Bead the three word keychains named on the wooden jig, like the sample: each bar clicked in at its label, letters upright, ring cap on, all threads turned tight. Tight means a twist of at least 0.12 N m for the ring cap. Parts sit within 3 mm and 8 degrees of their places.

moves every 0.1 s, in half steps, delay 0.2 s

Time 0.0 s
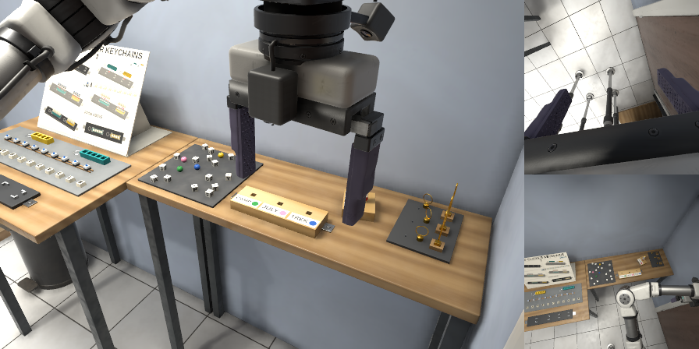C531 R508549326501600500577500436110e442516382

hold
B503499500
B513497500
B526494500
B539491500
B549489500
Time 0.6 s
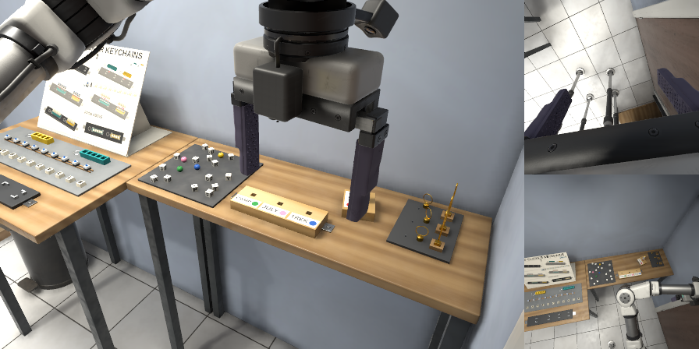C531 R510549327501600501577500436110e443516383

B557487500
B562485500
B564484500
B564485500
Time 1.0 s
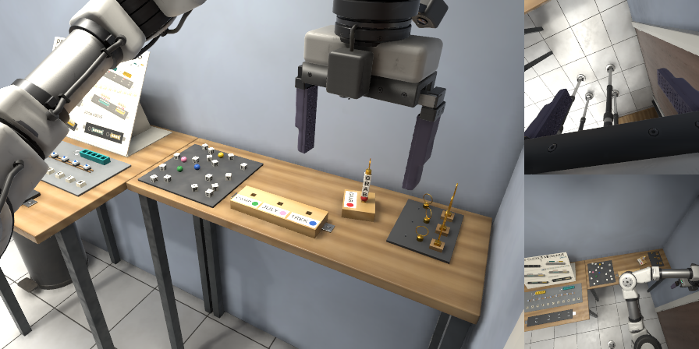C531 R527549341501600500577500436110e458516395

B561486501
B554488501
B545490500
B534492500
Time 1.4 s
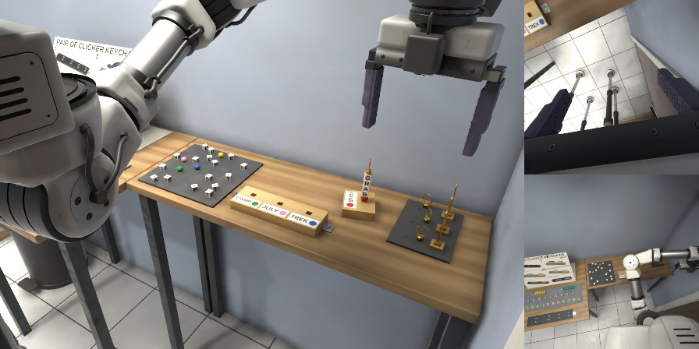C531 R549549357501600500577500437110e480516412

B522494500
B510497500
hold
hold
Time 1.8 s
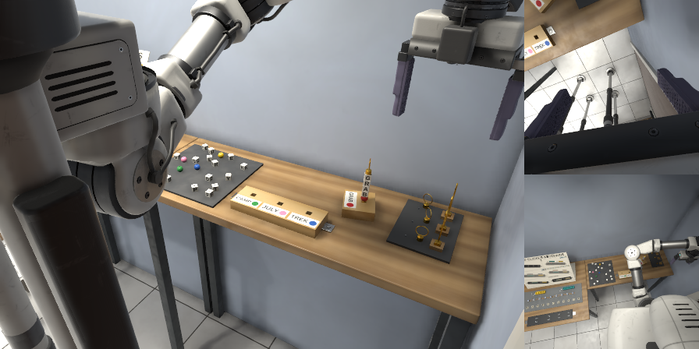C531 R559550365500600500577500437110e492516421

hold
hold
hold
hold
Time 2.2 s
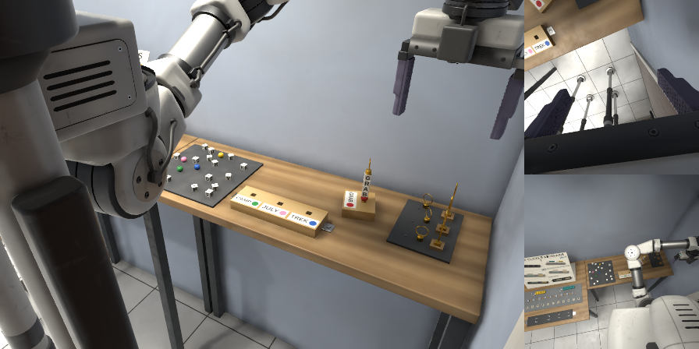C531 R559549365501600500577500437110e493516422

R514520517500498500460
R530540532500498500460
R545558546500496500460
R550564552500494500460
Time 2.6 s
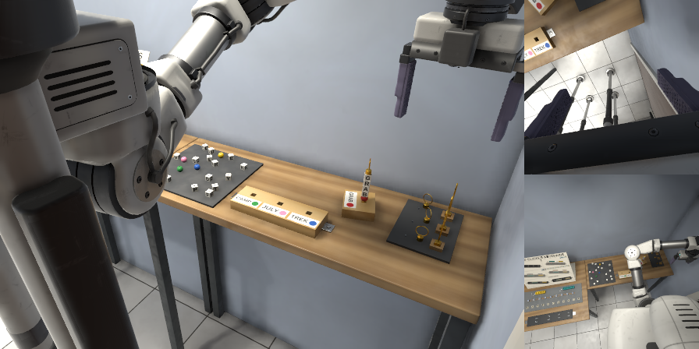C531 R561552367501600500578500437110e493517422

R553568555500494500460
R553570555500496500460
R551570554500496500460
R550572552500494500473
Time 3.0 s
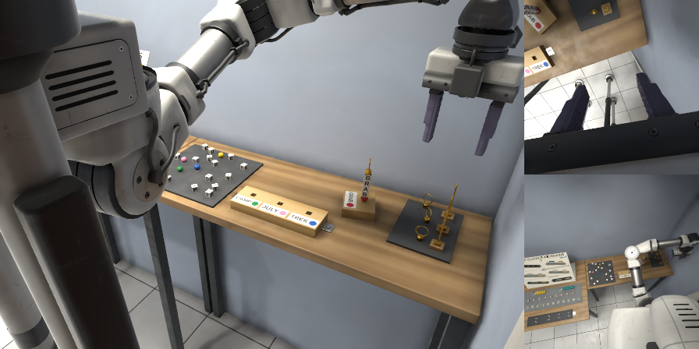C531 R571565378500600500580500440054e496524424

R546576550
R542582546502496499500
R533588535500494497500
R525590523499494498500
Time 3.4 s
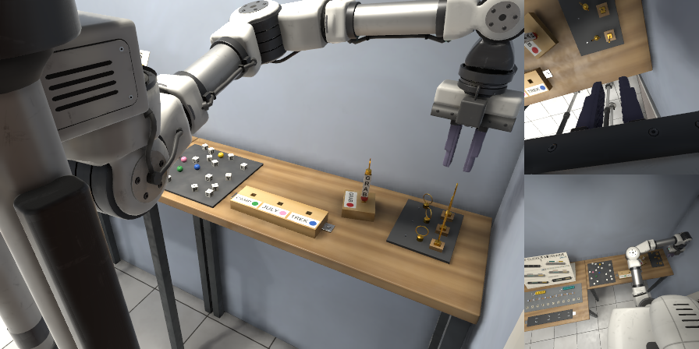C531 R581580389499600500582500442020e499533425

R515580514500496500500
R505562506
R501534502
hold
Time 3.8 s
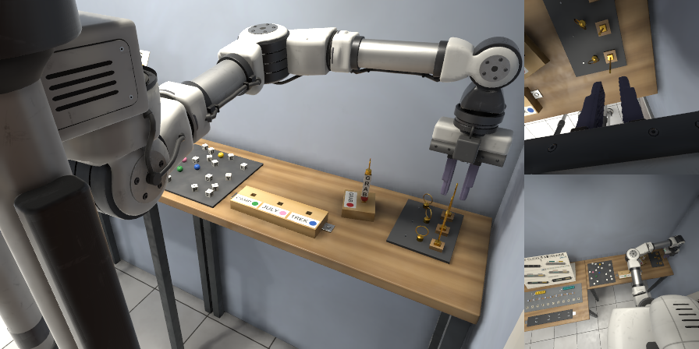C531 R586598393499600500584500445020e502542426

hold
hold
hold
R498520501500498500500
R497542503
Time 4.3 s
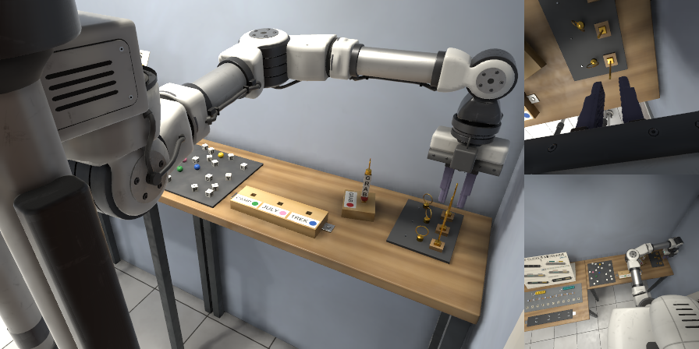C531 R586600393500600500584500445020e502544426

R497558503
R498558501
R499552498
R500542500
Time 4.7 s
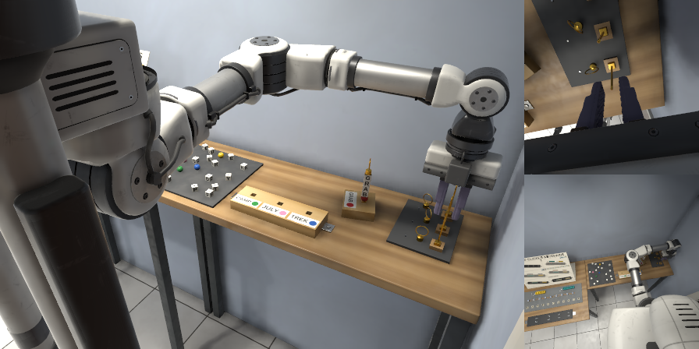C531 R586609394500600500584500446020e502547427

R502524499
hold
hold
R498500501500500500480
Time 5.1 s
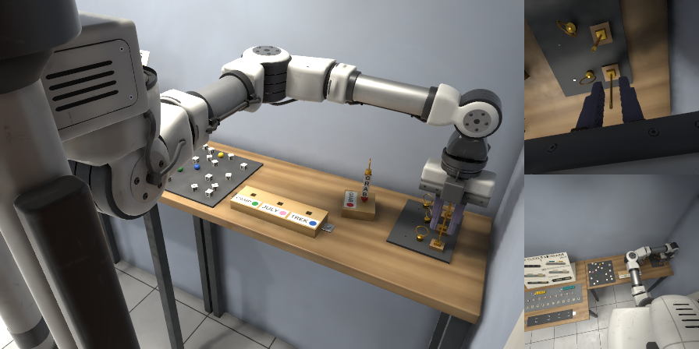C531 R586616394500600500584500446020e502552427

hold
hold
hold
hold
hold
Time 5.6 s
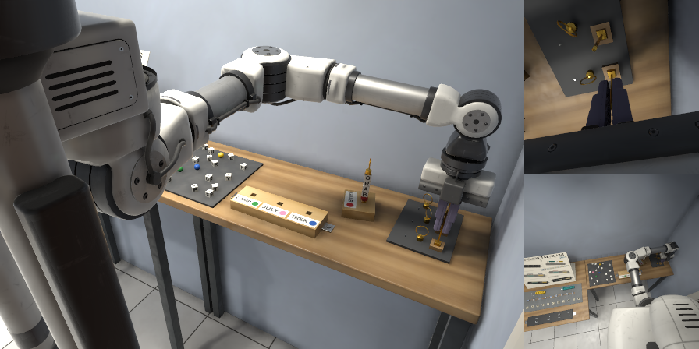C531 R586616394500600500584500446002e502552427

R500468500
R497436503
R478418511
R452424520
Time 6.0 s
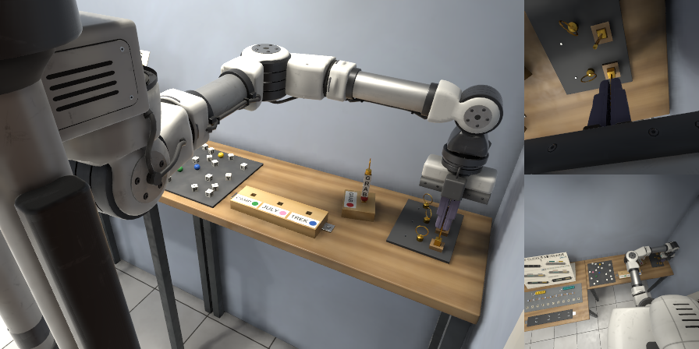C531 R586612394500600500584500446002e502551427

R425448533500498500500
R409474541
R402490545
R400492543
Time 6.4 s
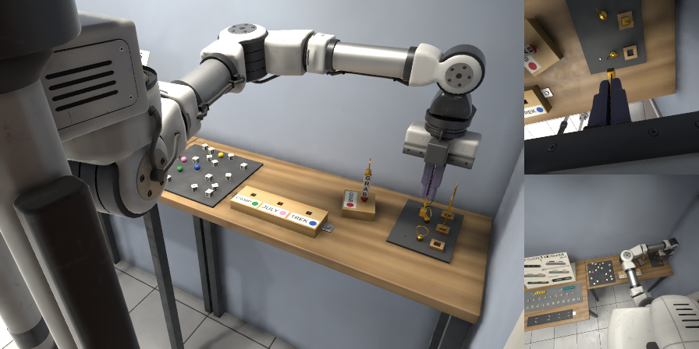C531 R574599399501600500585500447002e492543431

R400492543
R399492545498498501500
R399492545
R400492543
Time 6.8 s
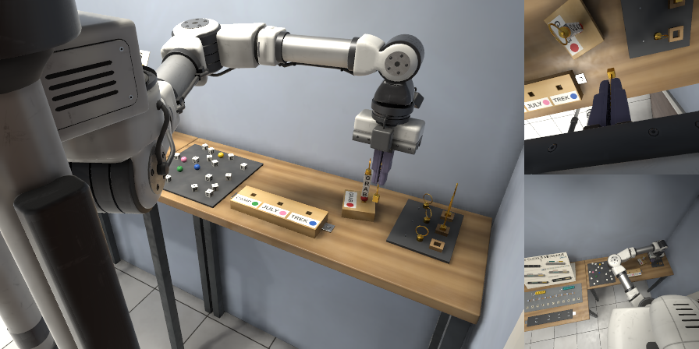C531 R554598408500600501585500447002e471541437

R400492543500500500500
R400492543
R399492545
R402492545
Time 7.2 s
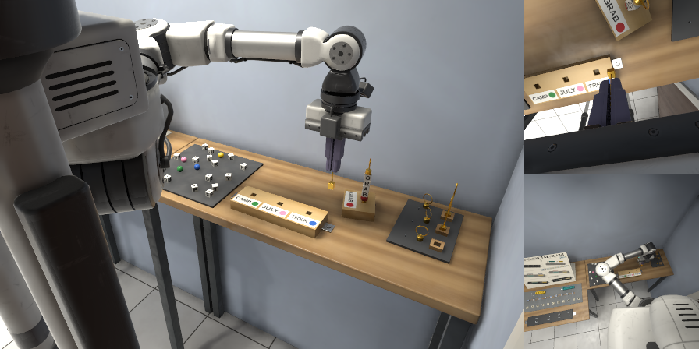C531 R533596417501600500585499448002e447542438

R402492545498498501500
R400494543
R402500545500498500500
R409512541
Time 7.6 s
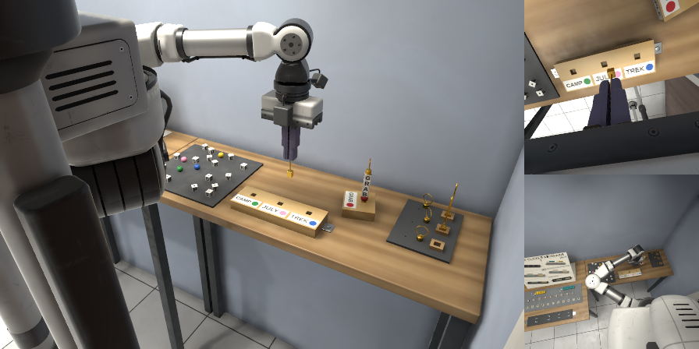C531 R512594427501600500586499448002e424543433

R435530529
R465544514
R488534505
hold
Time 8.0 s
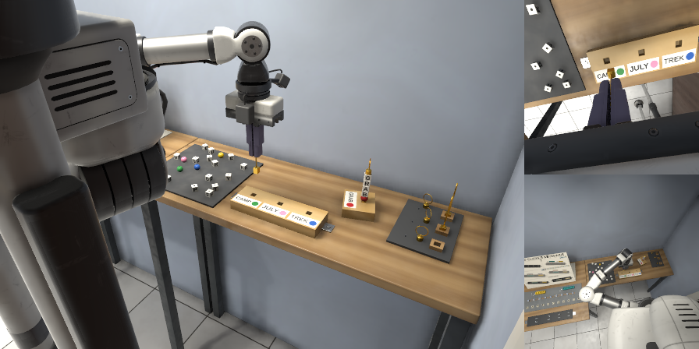C531 R496598434501600500586499449002e406547424

hold
hold
R501528502
R501556504
R500558503
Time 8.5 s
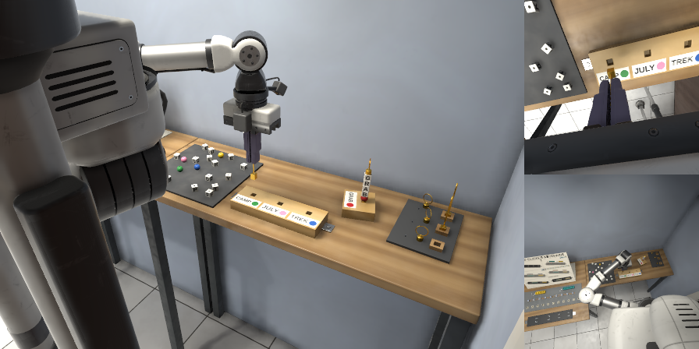C531 R495601434500600500586500449002e405549424

R498538501
R500524500
R500516500e500516503
R500514500
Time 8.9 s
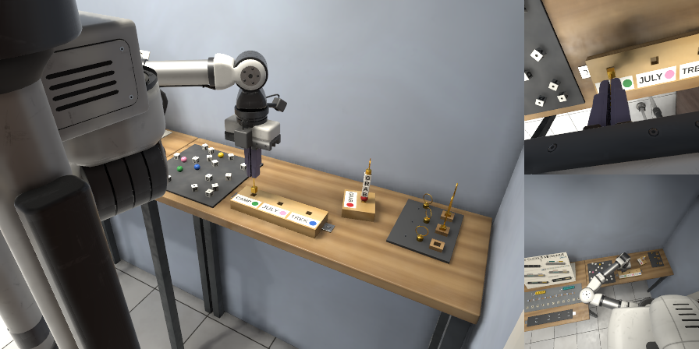C531 R495611435500600500586500449002e405554424

R500518500
hold
hold
hold
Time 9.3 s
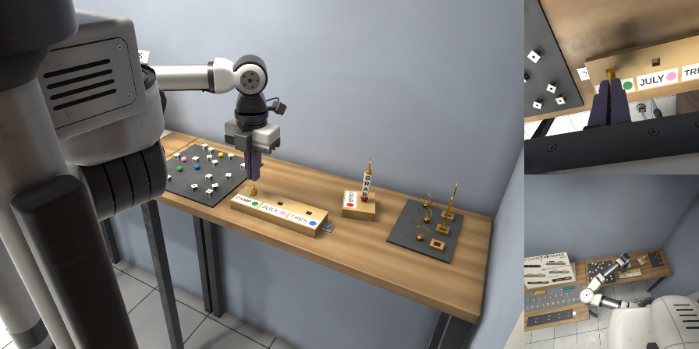C531 R495612435501600500586500449002e405555424

hold
R500508500
R500504500
R500502500
hold
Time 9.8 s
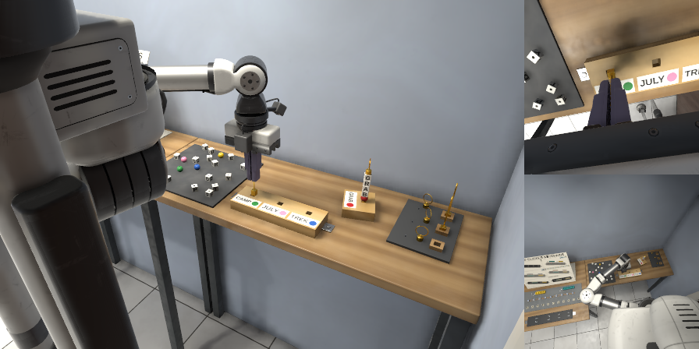C531 R495613435501600500586500449002e405555424

hold
R500504500
hold
R500506500
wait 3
R502506499
R499506498
R497506500
R498504501
R503502500
R503502500
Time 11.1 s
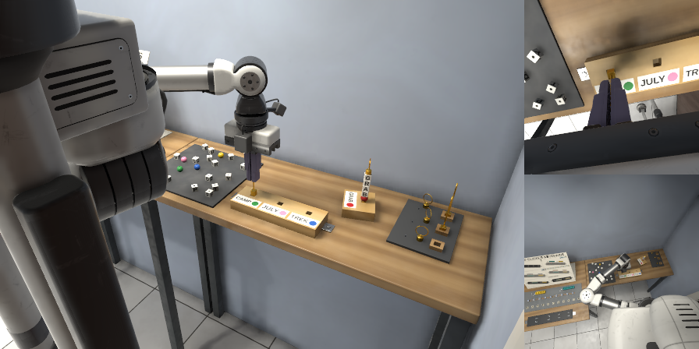C531 R494613435500600500586500449002e405555424

R503504500
R500506500500500500500
R500508500
R500510500500500503500
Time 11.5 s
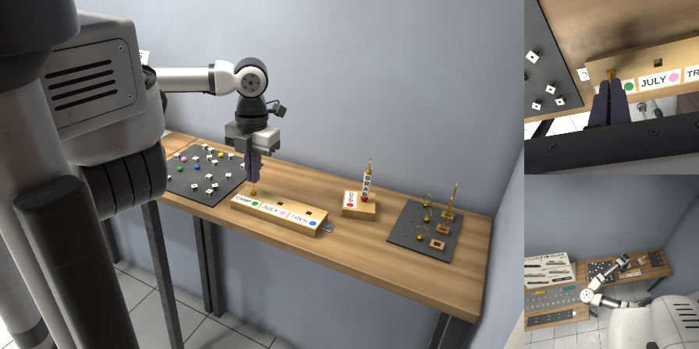C531 R495614435500600500586500449002e405556424

R499510498
R499510498
R499514498
R499516498
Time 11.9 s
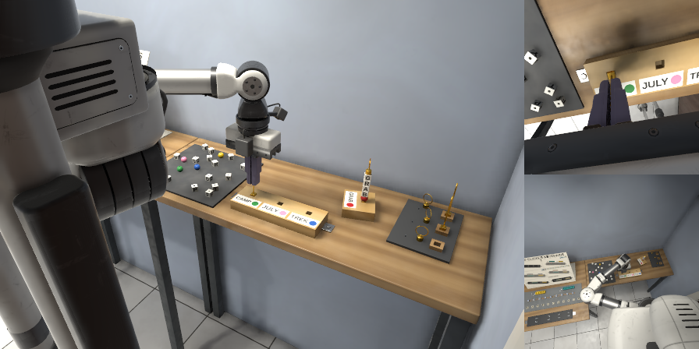C531 R495615435498600500586501449002e406556425

R500516500
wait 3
R498514501
hold
R501502502500500500500
hold
hold
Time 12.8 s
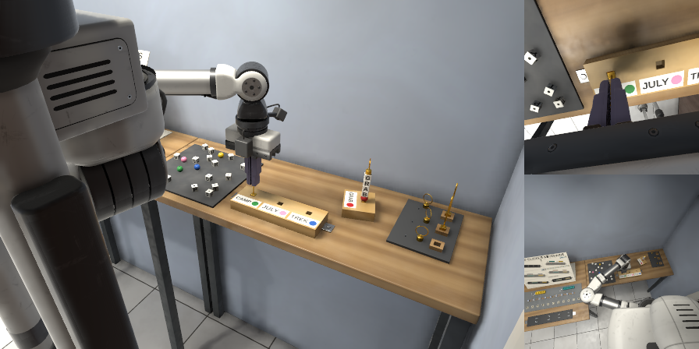C531 R495616435499600500586501449002e405556424

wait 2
R501500502
R501500502500500497500
R501498502
hold
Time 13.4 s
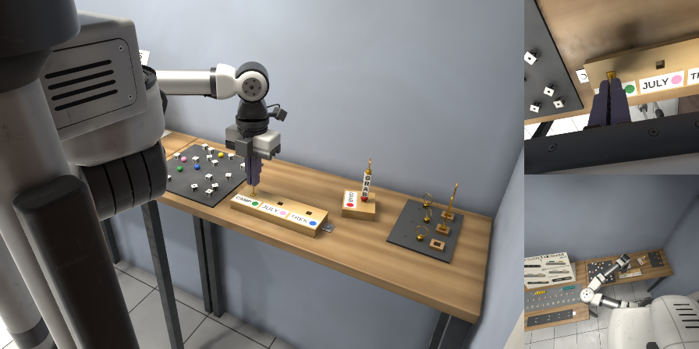C531 R495616435499600500586501449002e405556424

hold
R500500500
hold
hold
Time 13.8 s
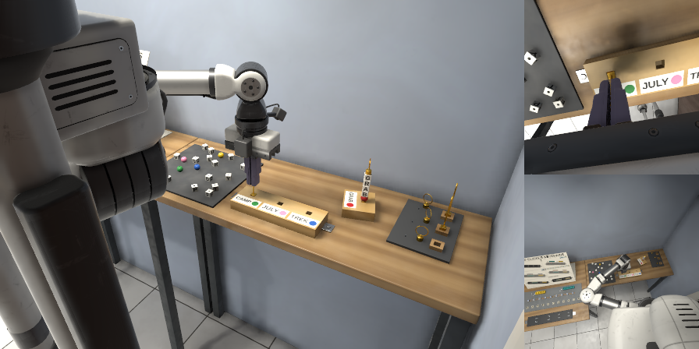C531 R495616435500600500586500449002e405556424

hold
R500500500500500500518
hold
hold
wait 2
